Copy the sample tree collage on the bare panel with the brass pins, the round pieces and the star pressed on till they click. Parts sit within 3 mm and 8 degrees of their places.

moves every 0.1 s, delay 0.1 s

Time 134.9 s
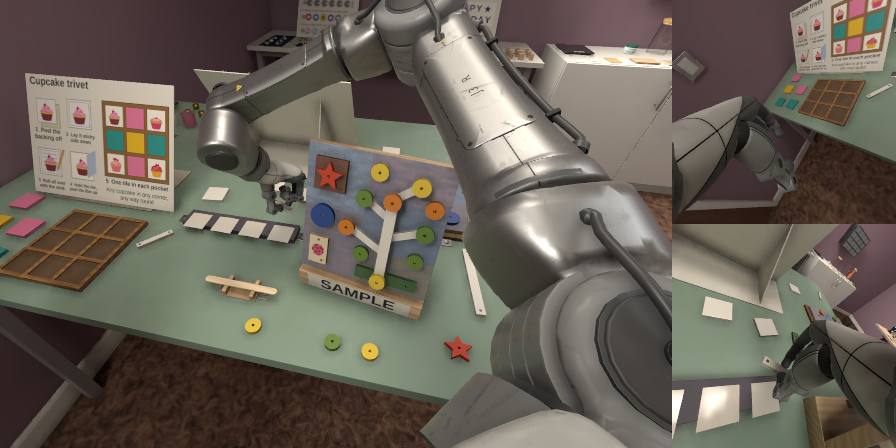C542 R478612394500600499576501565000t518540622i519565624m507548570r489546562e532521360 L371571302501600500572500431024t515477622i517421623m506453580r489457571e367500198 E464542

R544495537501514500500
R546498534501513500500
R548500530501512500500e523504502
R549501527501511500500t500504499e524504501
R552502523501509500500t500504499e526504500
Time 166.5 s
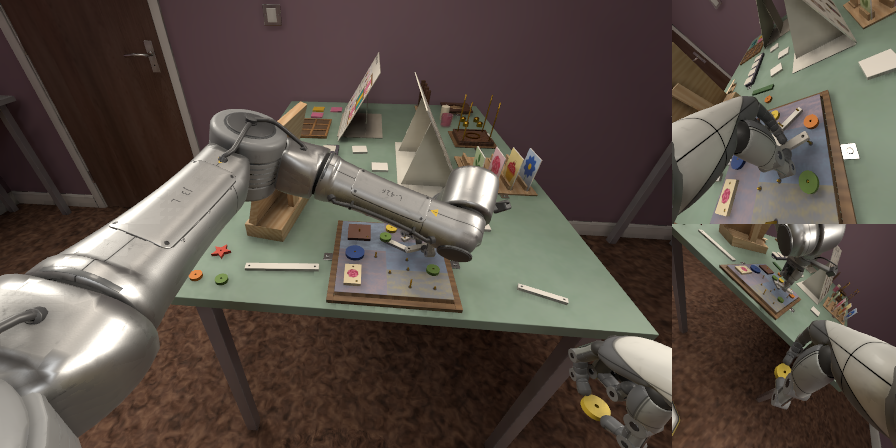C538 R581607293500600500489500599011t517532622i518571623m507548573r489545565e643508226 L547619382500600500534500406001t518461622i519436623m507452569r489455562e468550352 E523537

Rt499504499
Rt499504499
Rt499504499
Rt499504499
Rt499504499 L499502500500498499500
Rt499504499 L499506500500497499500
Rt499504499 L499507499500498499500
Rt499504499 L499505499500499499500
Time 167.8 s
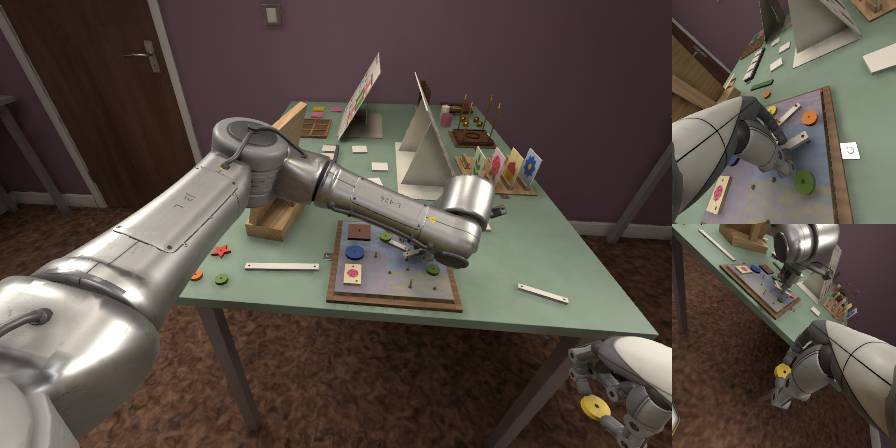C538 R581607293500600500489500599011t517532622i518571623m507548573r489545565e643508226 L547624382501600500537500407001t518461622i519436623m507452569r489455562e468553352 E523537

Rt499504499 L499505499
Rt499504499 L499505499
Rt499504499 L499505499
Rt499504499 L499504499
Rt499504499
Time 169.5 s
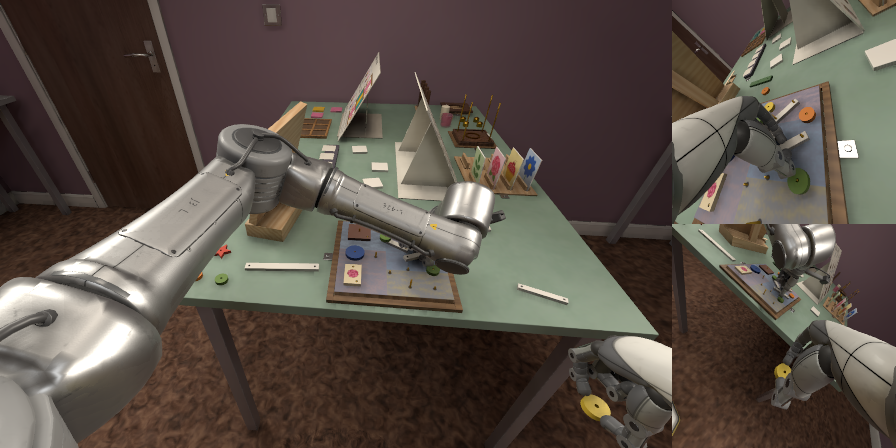C538 R581607293500600500489500599011t517532622i518571623m507548573r489545565e643508226 L547627382502600500539500408002t518462622i519436623m507452569r489455562e469556352 E523537

Rt499504499 Lt500501500i500499500
Rt499504499 L499496500t500501500i500499500
Rt499504499 L499494499t500502500i500498500
Rt499504499 L498494499t500504500i500496500
Rt499504499 L498496499t499504500m500501503r500501502
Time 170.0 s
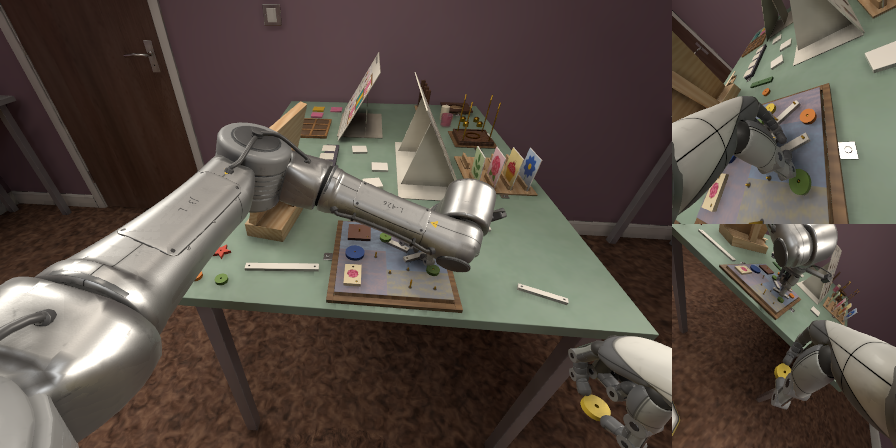C538 R581607293500600500489500599011t517532622i518571623m507548573r489545565e643508226 L547625382501600500540500408007t517465622i519432623m507452570r489455562e469555352 E523537

Rt499504499 Li499498500m500501506r500501505
Rt499504499 Lm500500507r500501506
Rt499504499 L499499500t500501500m500500506r500501506
Rt499504499 Lm500500505r500501504
R498499501t499504499 Lm500500502
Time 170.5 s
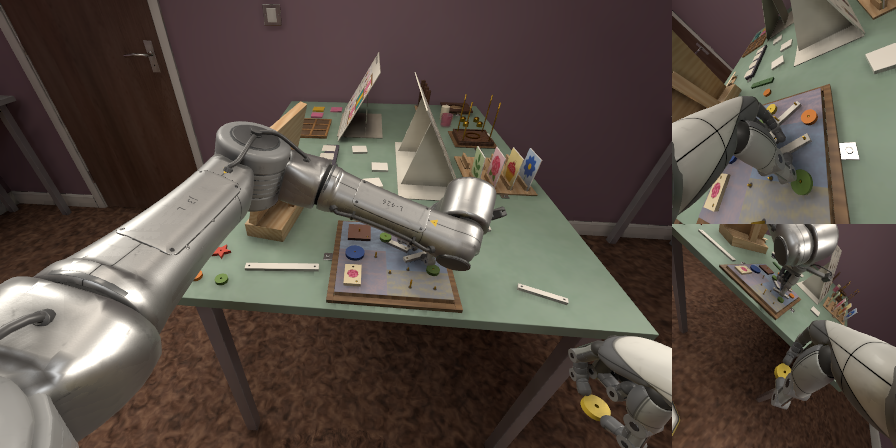C538 R581607293500600500489500599011t517532622i518571623m507548573r489545565e643508226 L547625382501600500540500408010t517468622i518431623m507453579r489457570e469554352 E523537

R495501515500501500500t499504499 L499499499500500501500m500500502r500500501
R490503534500503500500t499504499 L499498499r500500501
R486505548t499504499 L494490500499500501500e499491501
R484505553501502499500t499504499 L486480501t500501500i500499500
R484505554501503500500t499504499 L471475500t499505500i499496500
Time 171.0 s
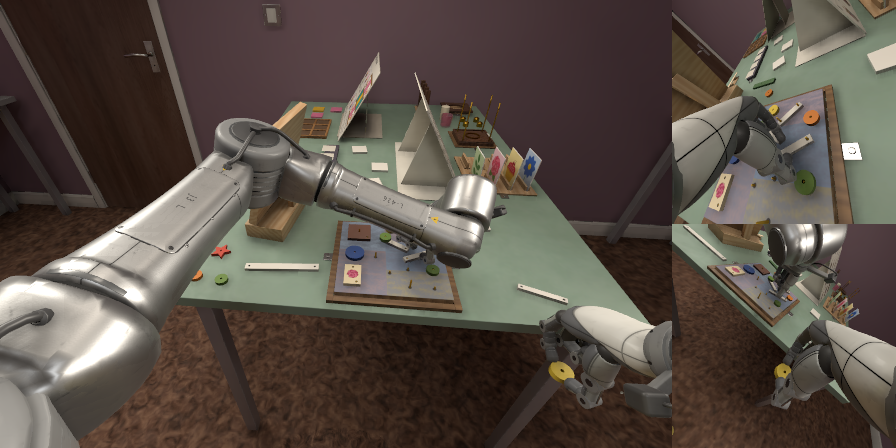C538 R576609310500600499493501600011t517532622i518571623m507548573r489545565e637507246 L545621382500600500540500408010t517468622i518430623m507453580r489457571e467551352 E523537

R484505553501503500500t499504499i501496499e477504550 L457479498500501500500t499508500i499492500
R484504554501503500500t499505499m500500499e475505547 L447484499t499507500
R484504554t499505499i501495499r500500499e475507543 L444490500500502500500
R485505554501502500500t499506498m500500498r500501498e476511540 L443494500
R486505554502503500500t499506498m500500498e475512538 L444496499499502501500t500501500
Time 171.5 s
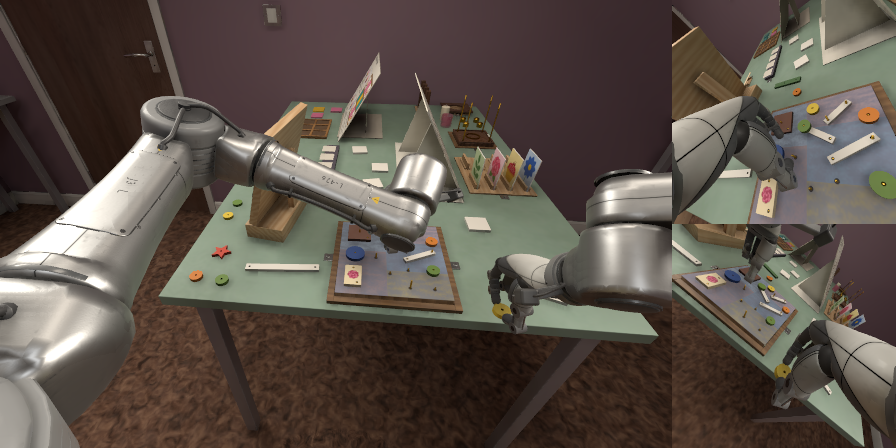C538 R569612338500600499497501600011t517532622i518571624m507548572r489545564e625510269 L520614381501600500537500407022t515476622i517422623m507453580r489457571e441545353 E523537

R486505554502503500500t499506498 L444497498499502501500
R486505553501503500500t499505499m500500499r500500499 L444498498499503501500
R486504553501503500500t499505499i501495498 L444498499500503500500e447492483
R487503554502503500500t499505499 L445497498500503500500
R487503554502503500500t499505498 L445497498500504500500
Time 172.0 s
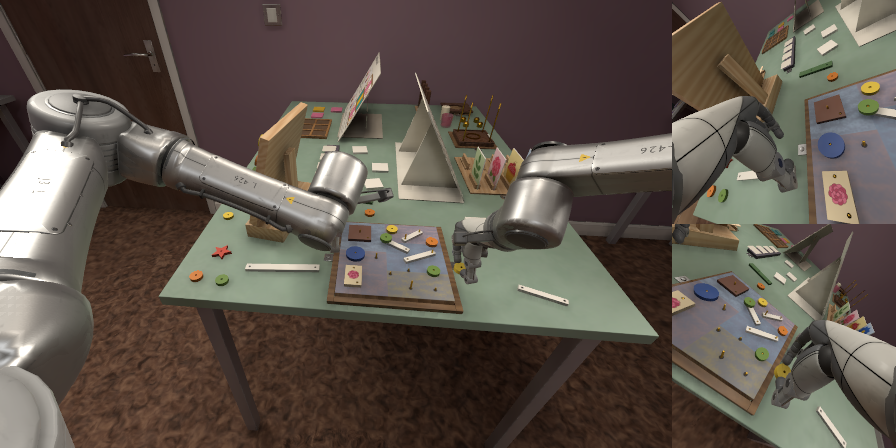C538 R561616366501600499502501600011t517532622i518571624m507548570r489546562e611519287 L491613381500600500533500405022t515476622i517422623m507453580r489457571e412541344 E523537

R487503554t499505498 L445497499500505501500
R487502554502502500500t499505498 L445497499500505501500
R488501553502502500500t499505499 L445497500499505500500e455489465
R489501547502503500500t499505499 L445497501499507500500e457487461
R491503539t499505499 L445497502500508500500e460488459
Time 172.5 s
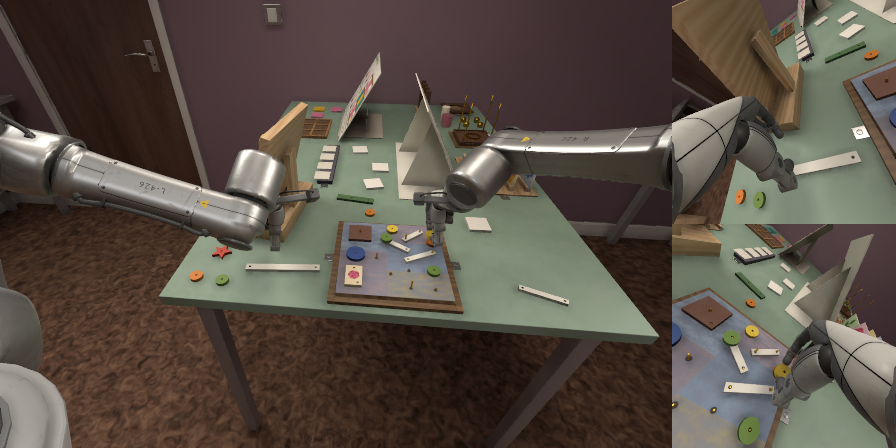C538 R553617396501600499507501600011t517532622i518571624m507548570r489546562e596534300 L459612381500600499521499402022t515476622i517422623m507453580r489457571e386536326 E523537

R494504527502502500500t499505498 L446498505500509500500
R497504517t499505498 L447500509500511500500
R500503509t499505498 L450503516500513500500
R501501503501501500500t499505499 L453505524501515500500
Rt499505499 L463507534501516500500
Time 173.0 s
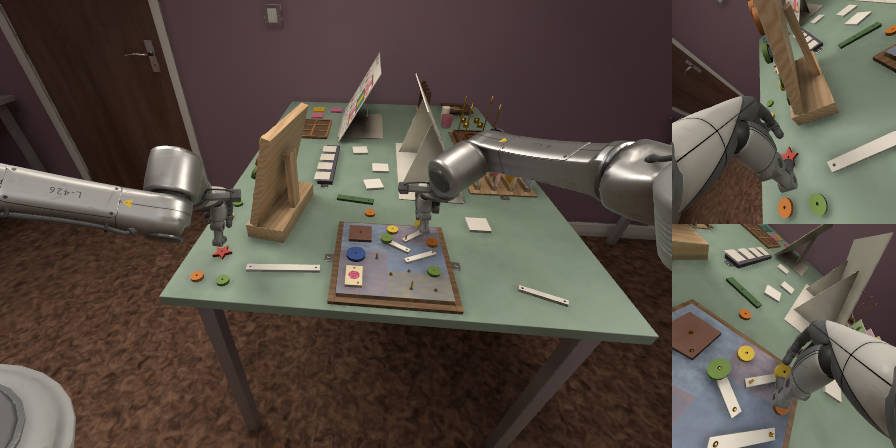C538 R552620403501600499508500600011t517532622i518571623m507548570r489546562e588542304 L435614388500600499501499400022t515476622i517422623m507453580r489457571e372532307 E523537

R501500499t499505499 L473508543501517500500
Rt499505499 L484507550500515500500
Rt499505499 L491505554500512500500
Rt499505499 L498504555501510500500e526510536
Rt499506498 L502503554501508500500e532510540
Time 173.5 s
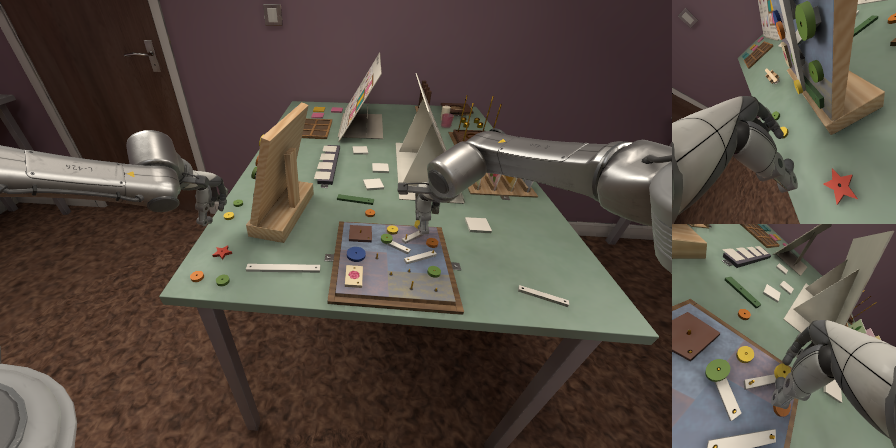C538 R552620403501600500509500600011t517532622i518571623m507548570r489546562e588542304 L426618417500600499474499403022t515476622i517422623m507453580r489457571e378535317 E523537

Rt499506498 L505502554501507500500e536513541
Rt499506498 L506504554501506500500e541516542
Rt499505499 L507507548501505500500
Rt499505499 L507508539501505501500
Rt499505499 L506510525501505501500
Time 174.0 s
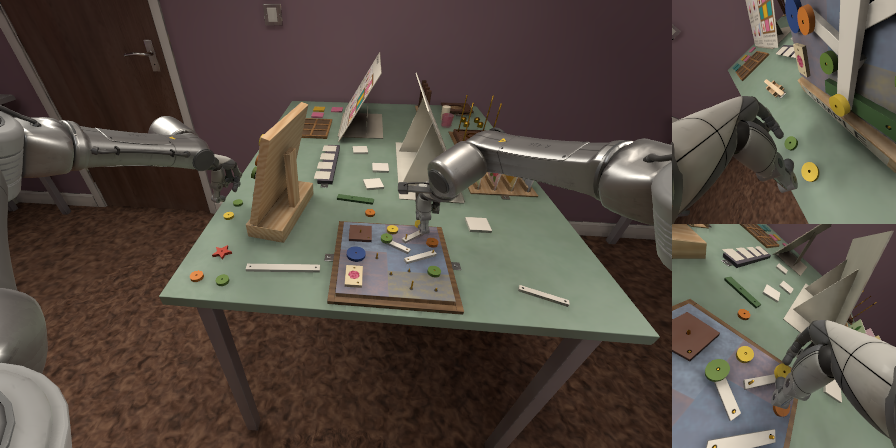C538 R552620403501600500509500600011t517532622i518571623m507548570r489546562e588542303 L426621440500600499465499406022t515476622i517422623m507453580r489457571e396543334 E523537

Rt499505498 L506512513501504500500
Rt499505498 L505508504
Rt499505499 L503503500
Rt499505499
Rt499505499
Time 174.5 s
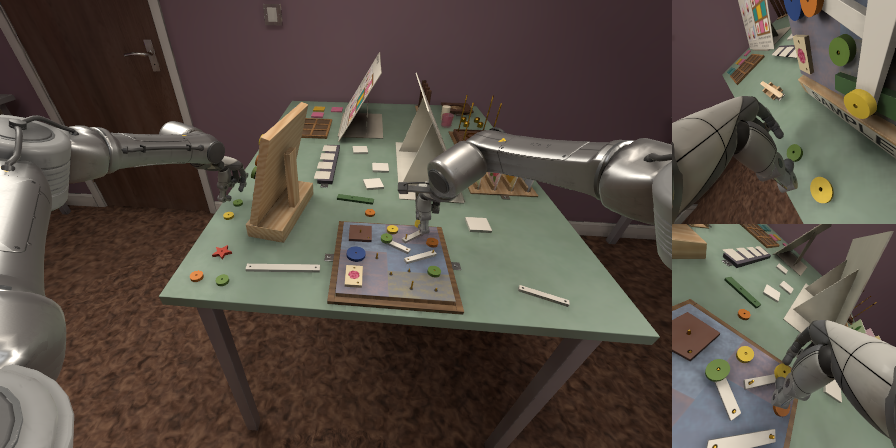C538 R552620403501600500509500600011t517532622i518571623m507548570r489546562e588542303 L428625444500600500462500408022t515476622i517422623m507453580r489457571e400547338 E523537

Rt499506498
Rt499506498
R501499498t499505499 L502498498
R502499497t499505499 L503497497
Rt499505499 L503497497
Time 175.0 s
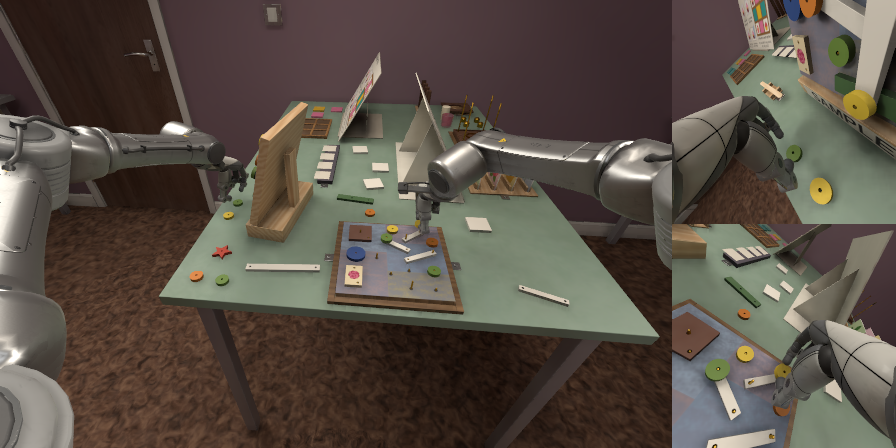C538 R553620403501600500509500600011t517532622i518571623m507548570r489546562e589542303 L428625444500600500461500408022t515476622i517422623m507453580r489457571e400547338 E523537

Rt499505498
Rt499505498
Rt499505499
R500500498t499505499
R500503498501500501500t499505499
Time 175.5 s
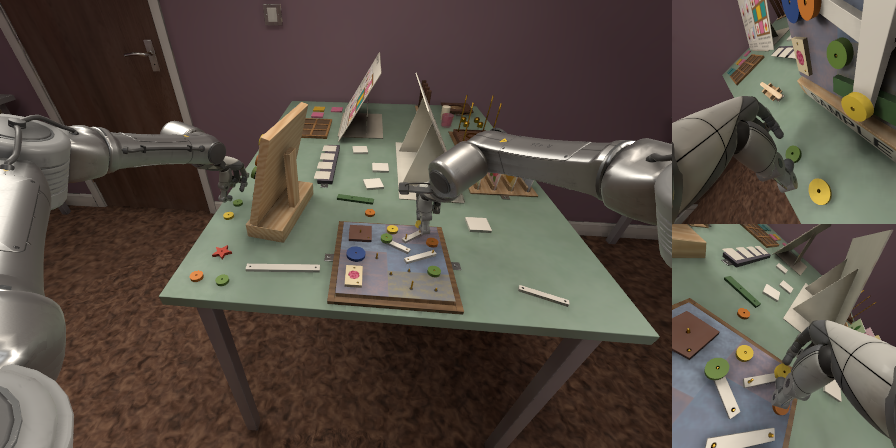C538 R552620403501600500509500600011t517532622i518571623m507548570r489546562e589542303 L428625444500600500462500408022t515476622i517422623m507453580r489457571e400547338 E523537

R500506498t499506498
R501506498501500500500t499505498
R500504498t499505499
R501503499t499505499
R502503500t499505499
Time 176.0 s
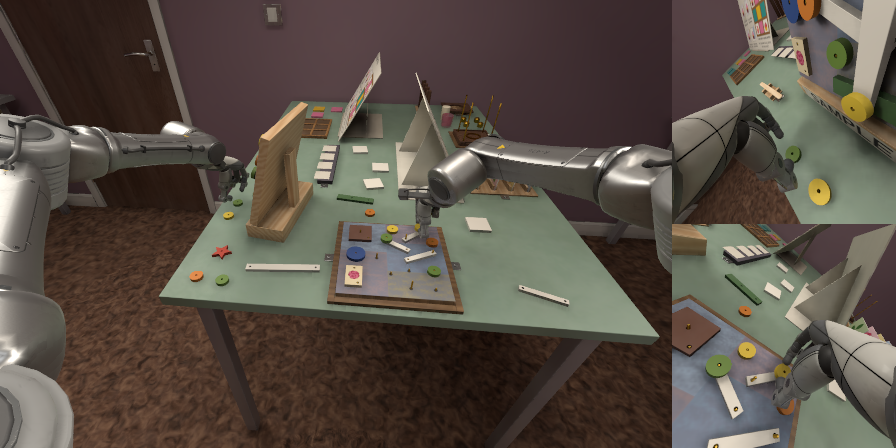C538 R552623403500600501509499600011t517532622i518571623m507548570r489546562e589543303 L428625444500600500462500408022t515476622i517422623m507453580r489457571e400547338 E523537

R501503499t499505499
R500504498t499504499i500496499
Rt500502500i500499500
Rt500499500i500501500
hold
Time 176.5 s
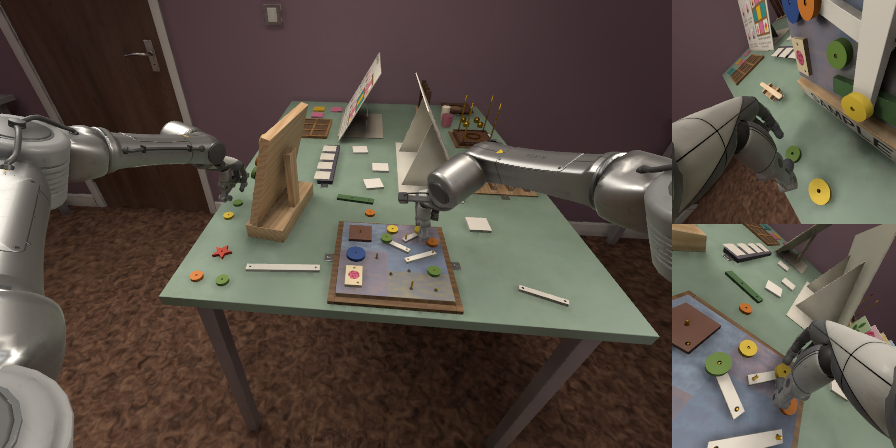C538 R553625403500600501509499600012t516531622i518572624m507548570r489546562e589545304 L428625444500600500462500408022t515476622i517422623m507453580r489457571e400547338 E523537

Rt500499500i500501500
Rt500499500i500501500
Rt500497500i500503500
Rt499494500i499505500m500500503r500499502
Ri499503500m500499506r500499505
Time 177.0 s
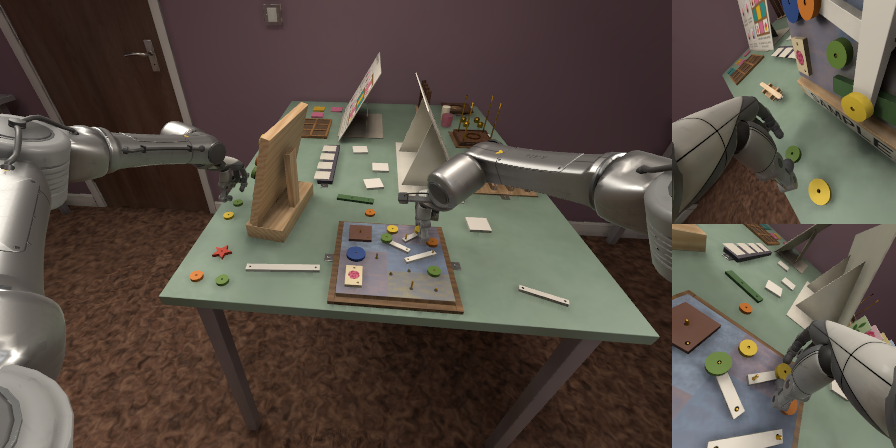C538 R553625403500600501509499600017t516528622i518575624m507548571r489545562e589545304 L428625444500600500462500408022t515476622i517422623m507453580r489457571e400547338 E523537

Rm500500507r500499506
Rt500499500m500500506r500499506
Rr500499504
R500497498m500500502
R500496498r500500501
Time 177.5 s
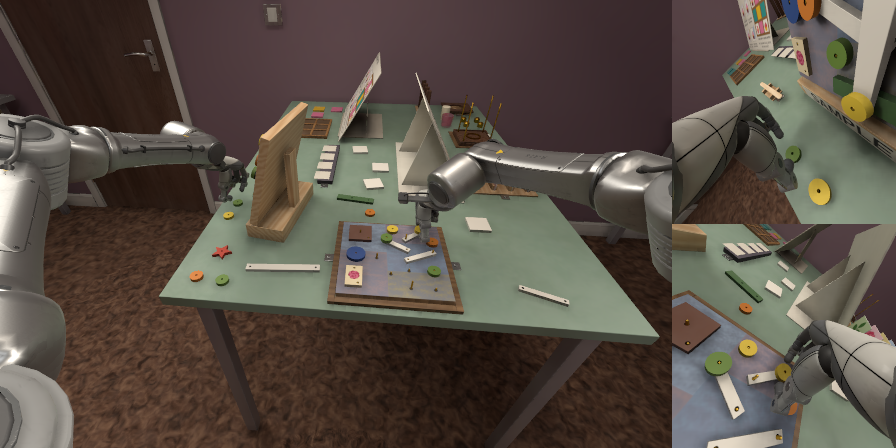C538 R553625403500600501509499600021t515525622i517577624m507547579r489543570e588545304 L428625444500600500462500408022t515476622i517422623m507453580r489457571e400547338 E523537

R500494498m500500501r500500501
R501492498
R501491499499500500500t500502500i500498500
R501493498t501505500i501495500
R501496497t501505500
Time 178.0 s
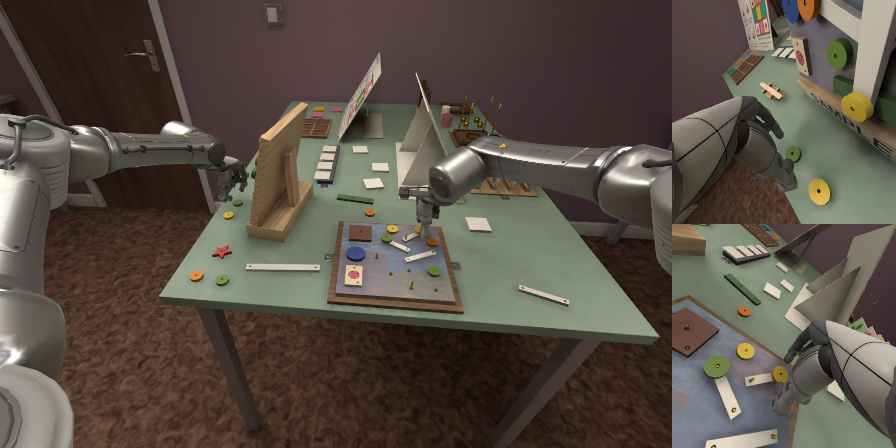C538 R553622403500600500509500600018t516526622i517574624m507547580r489543571e589543303 L428625444500600500462500408022t515476622i517422623m507453580r489457571e400547338 E523537

Rt501505500i501495500
R501500498t501505500i500495500
Rt501502500i500498500
Rt500504499i500497499m500500499r500500499
Rt500501500i500499500m499500500r500500501
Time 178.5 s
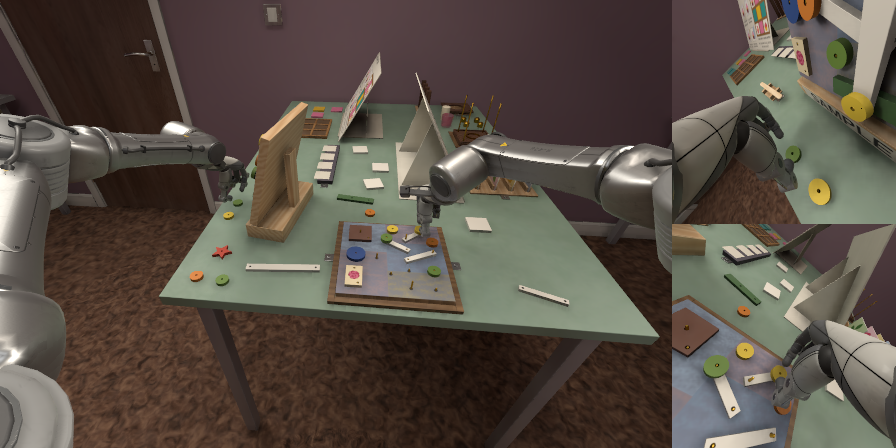C538 R553622403500600500509500600007t517534622i518568624m506547580r489543571e589543303 L428625444500600500462500408022t515476622i517422623m507453580r489457571e400547338 E523537

Rt500502500i500498500r499500500
Ri500500501m500500501r500500501 L501499498
Rt500504500i500496500 L501506498
R501500498t501505500i501495500 L501514498
Rt501505500i501494500 L501515498
R500501499t501505500i501495500 L501512498
R500501498t501505500i500495500 L501507499
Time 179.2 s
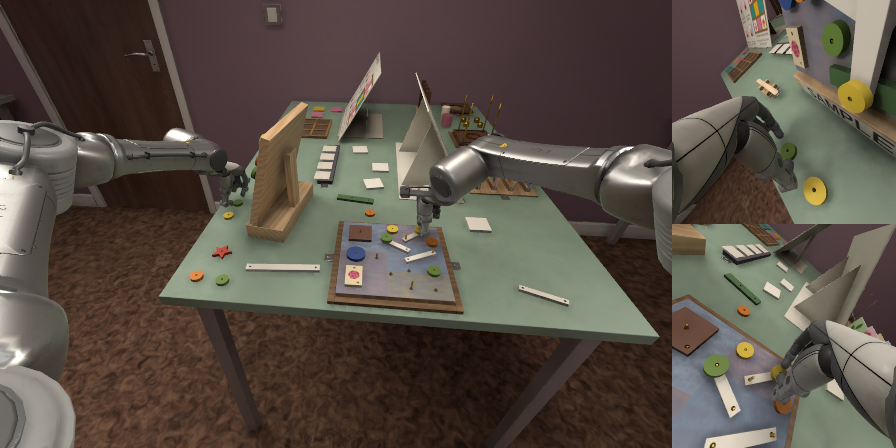C538 R553622403500600500509500600000t518540622i519562624m507547580r489543572e589543303 L428631443500600500461500408022t515476622i517422623m507453580r489457571e401550339 E523537

R500502498t501505500i500495500 L501505498t500498500i500501500
R501504498t501505500i500495500 Lt501495500i500505500
R501507498t500503499i500497499m500500499r500500499
R501511498t501505498i501495498m500500497r500500497 L500502498t501495500
R501515498m500500496 Lt501495500i501504500
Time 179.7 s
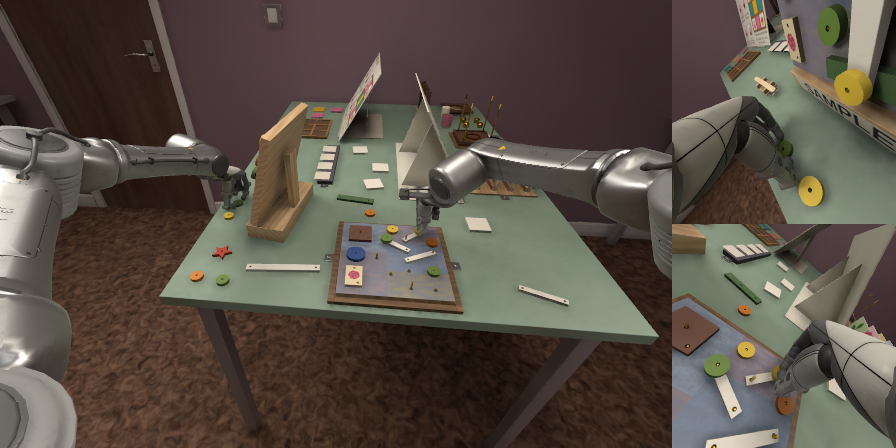C538 R553623403500600500509500600000t519544622i520557623m507547580r489543571e589545304 L429632444500600500462501408016t516472622i517426623m507453580r489457571e402551339 E523537

R501517497r500500497 Lt501495500i501504501
R500520497m500500497r500500497 Lt501495500i501504501
Rm500500497r500500497 Lt500499499i500501499
Rt500505500m500500497r500500497 Lt500496499i500504498m500500497r500500497
Rt500505500m500500497r500500497 Li500505498
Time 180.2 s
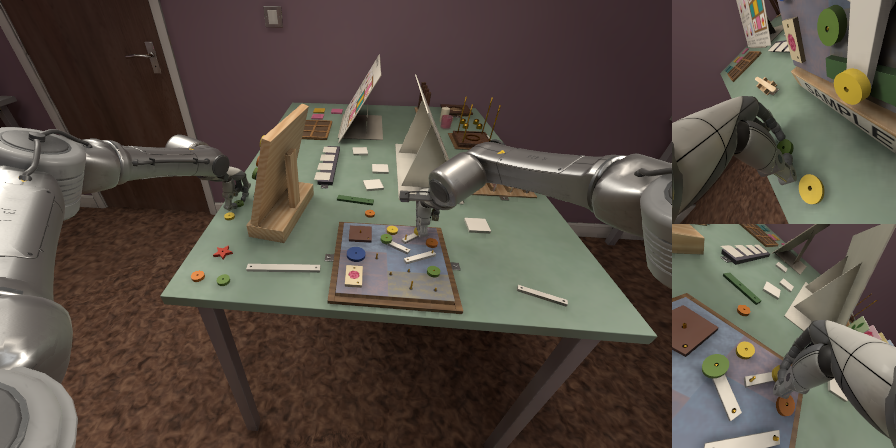C538 R553624405499600501509499600000t519544620i520556621m507547574r489543566e589546305 L429632445500600501462501408012t517469622i518428623m507453580r489457571e402552341 E523537

Lt500495499m500500496r500500497
R500518496t500505500m500500497r500501498 L501500500t500496499m500500497r500500497
R500508496 L501495498t500496499m500500497r500500497
R501495496 L500487495t500496499m500500497r500500497
R504485494499500499500t500505500m500501499r500501499 L497479486t500495499i501505499m500500497r500499497e487479490
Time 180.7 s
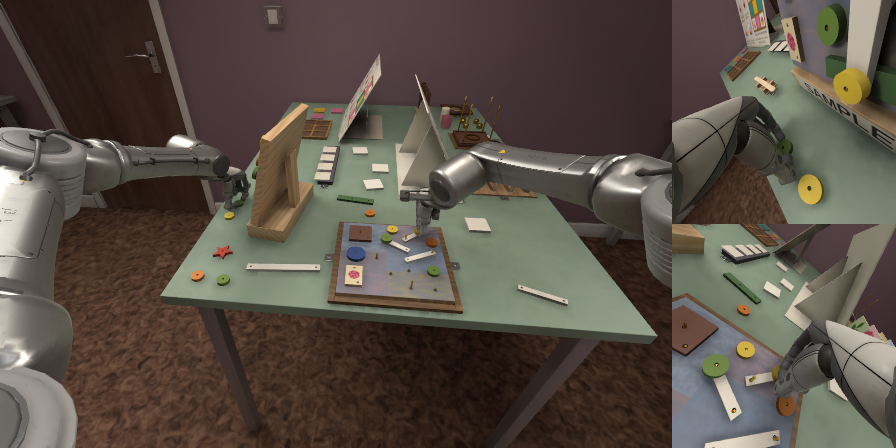C538 R553624404500600500509500600000t519545621i520556622m507547570r489544563e589545304 L429632444500600500462500408011t517468622i518429623m507453575r489457566e401550339 E523537

R509477489500501499500t500505499 L494474473t500496499m500500497e478473483
R519476480501504500500t500501499i500499499m500500502r500501501 L493473460t500496499i501504499m500499498e470473475
R530484472500506500500t499493500i499507500m499501504r500499505 L492477451t500496499r500499499
R537492469500507500500t498487500i498512500m499499505r500499506e528478483 L493483447t500495499i500505498
R539498469499507500500t498488500i498512500m500499508r500499506e527480481 L494488445499500500500t500495499m500500499r500499499
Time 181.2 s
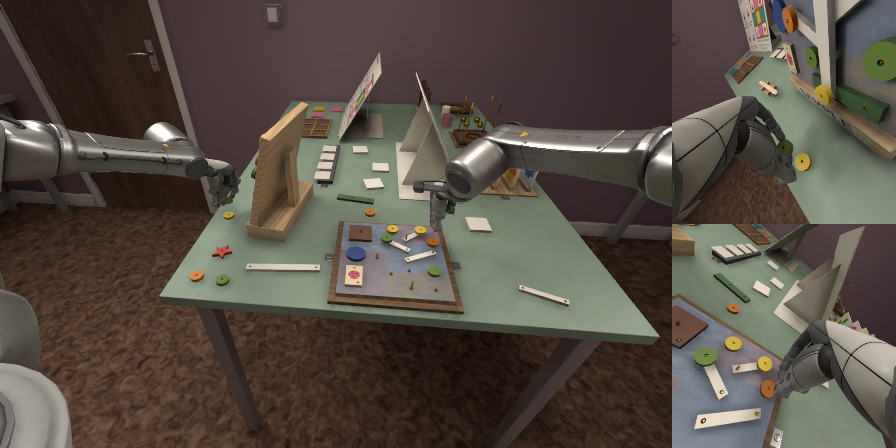C538 R564615394500600501516499599000t518539622i519563623m507548573r489544567e600531297 L425619424500600501462501408011t517468622i518429624m507452571r489455563e384536323 E523537

R539500468499507500500r500499505 L497490445t500495499
R539499467499508500500m500499504 L500491445t500495499
R539500467499508500500m500500502 L506493445499501500500
R540500467500507500500 L513494446499502500500
R540501467500507500500 L524495452
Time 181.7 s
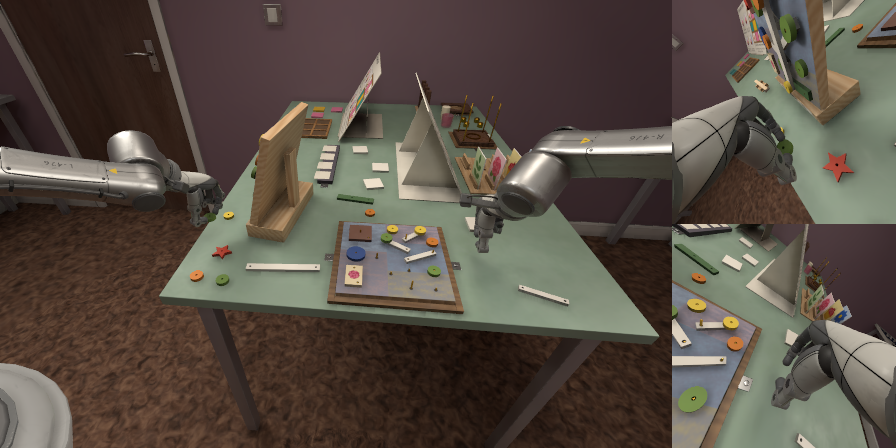C538 R585615377500600501529499596011t517531622i518571623m507546580r490543571e615522286 L426615396499600501461500408011t517468622i518429623m507452570r489454562e371530304 E523537

R539502468499507500500 L534496458499502499500
R539504469499507500500 L543497468499503499500
R538507469499506500500e519495479 L549498476
R533511472499506500500e515498483 L553499484499502500500
R526515478499505499500 L555498490
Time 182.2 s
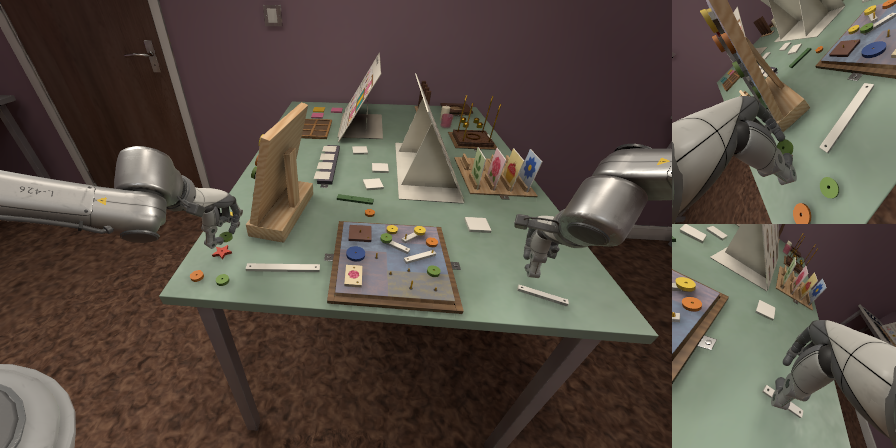C538 R603618363500600500539500592011t517531622i518571623m507547580r490543571e626519274 L445614382500600500458500409011t517468622i518429623m507452570r489454562e372531307 E523537

R516516486500504499500 L555499494e523510537
R508514492500503500500 L555499497500501500500e528508539
R503509496 L555498498
R501505498 L555498499500500500500
L555497500500499499500
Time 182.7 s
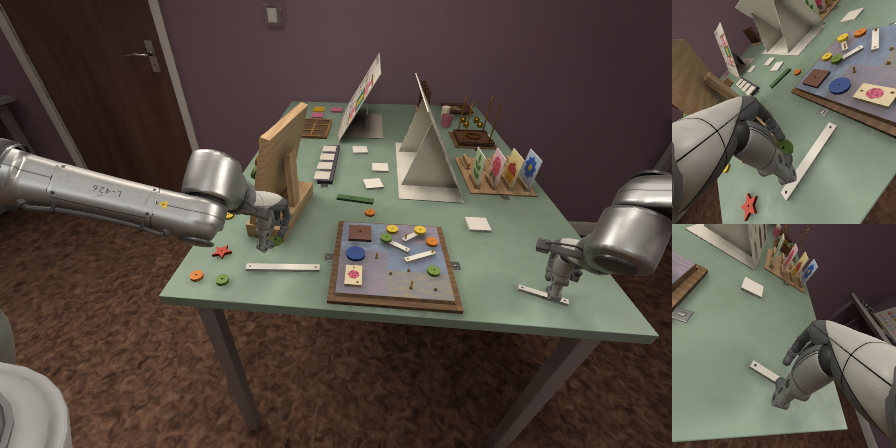C538 R609624358500600500544500590011t517531622i518571623m507547580r489543571e628521272 L474613380500600500457499410011t517468622i518429623m507452570r489454562e386536326 E523537

L555498500500498499500
L555498501501498500500t500496499i501504499
L555498501501498500500t500497499i501502499m500500501e550509533
L554498502501498500500t500497499m500500502r500500501e551506529
L554499502500497500500t500497499i500503499r500501502e554507526
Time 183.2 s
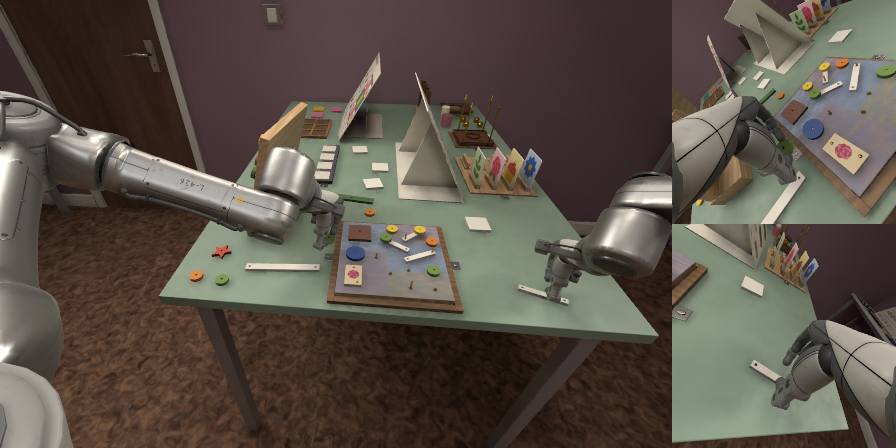C538 R608625358500600500544500590011t517531622i518571623m507547580r490543571e628521272 L502614381500600500460499408012t517468622i518428623m507452571r489454562e408541343 E523537

L555499502t500497499m500500502e553507522
L555498502501498499500e554506518
L554498502501497500500
L554499502501497500500
L554500502t500497499r500500501
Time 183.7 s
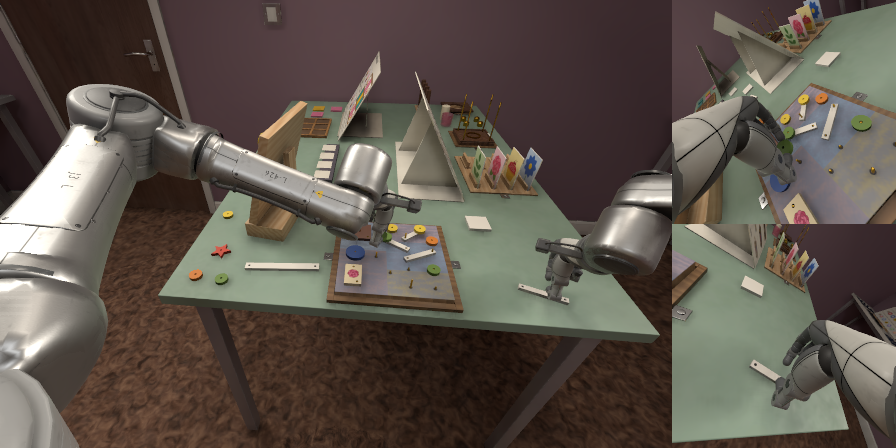C538 R608624358500600500544500590011t517531622i518571623m507547580r490543571e628521272 L531612383499600499465499406012t517468622i518428623m507452573r489455564e436543352 E523537

L553503502501499499500t500496499i501504499
L545507501t500496499i501505499m500500499r500500499e549509502
L536510500t500495499i501505498m500500498r500499498e539510500
L522511500t500495499
L510513500t500495499m500500498r500499498
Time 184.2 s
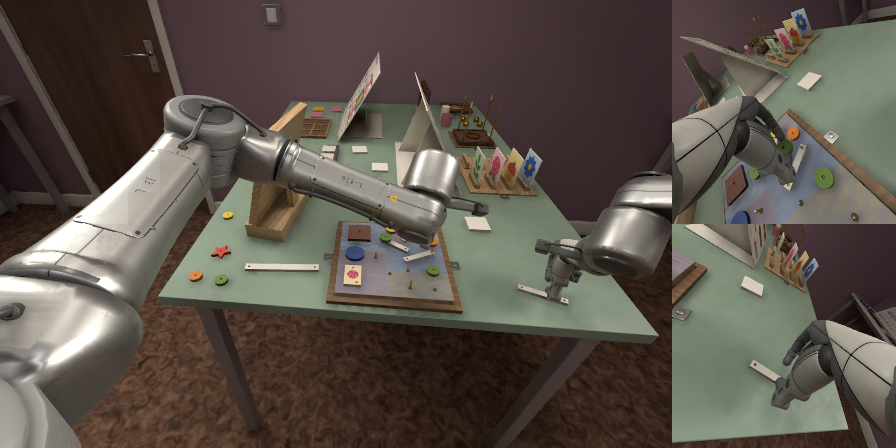C538 R608625358500600500544500590011t517531622i518571623m507547580r489543571e627521272 L554616384499600499466499406011t517468622i518429623m507452572r489455563e458548353 E523537

L502509500t500496499i500504499
Lt500497499i500503499m500500501r500501500
Lt500497499r500501502
L499500499500500500500t500497499m500500502
Lt500497499r500500502
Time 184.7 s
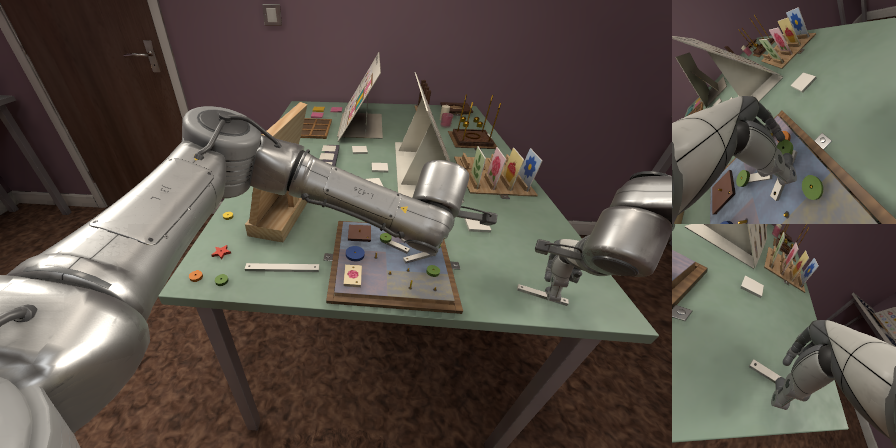C538 R608625358500600500544500590011t517531622i518571623m507547580r489543571e627521272 L556620384500600500466500406012t517468622i518429623m507452572r489455563e459550353 E523537

hold
hold
L499498500
hold
hold
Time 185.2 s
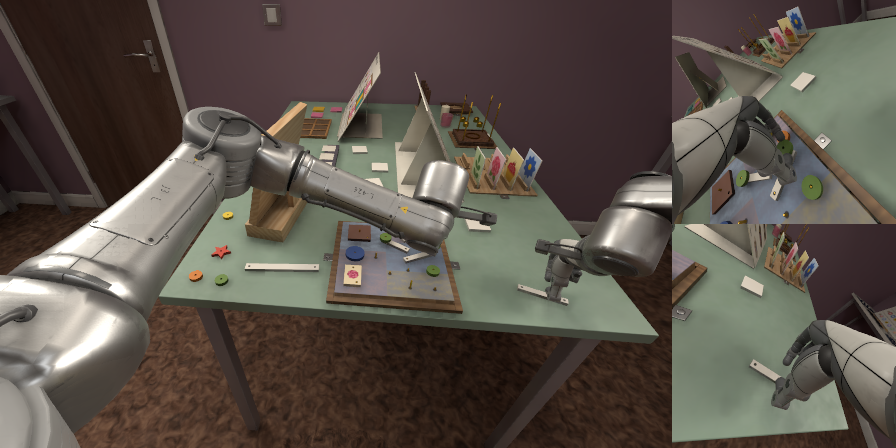C538 R608625358500600500544500590011t517531622i518571623m507547580r489543571e627521272 L556620384500600500466500406012t517469622i518429623m507452572r489455565e459550353 E523537

R498499500
hold
hold
hold
L499504498
L498507498501500499500
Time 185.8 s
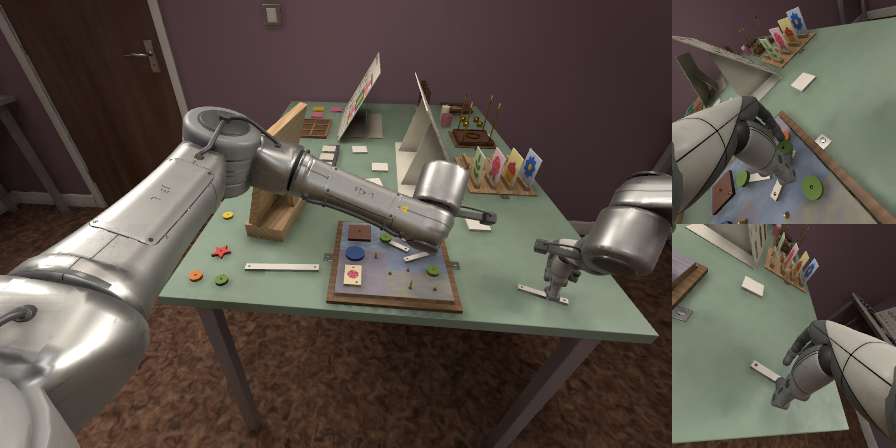C538 R608625358500600500544500590011t517531622i518571623m507547580r490543571e627521272 L556621384500600500466500406012t517469622i518429623m507452572r489455565e459550353 E523537

L498507498
L499504499
L499503500
L499503501
L499504501
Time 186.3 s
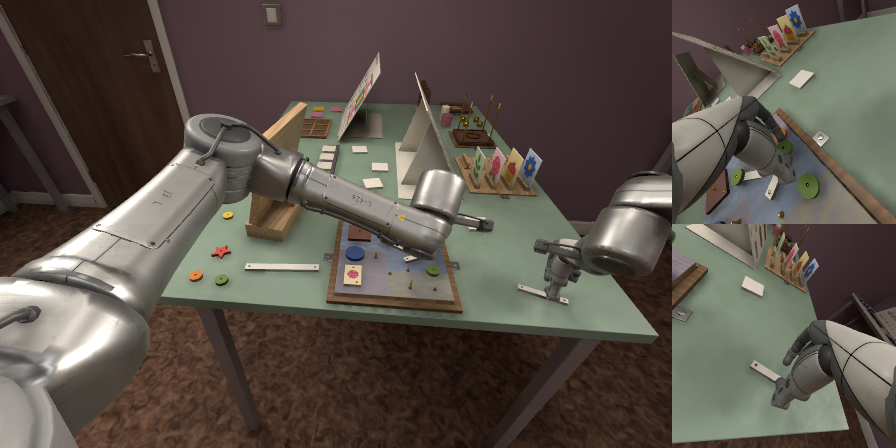C538 R608625358500600500544500590011t517531622i518571623m507547580r489543571e627521272 L556623384501600501466501406012t517469622i518429623m507452572r489455565e458553353 E523537

L499505499t500497500i501502500m500500501
Lt500499500i500501500
Lt500501500i500499500m500500499
Lm500500499
Lt500501500i500499500
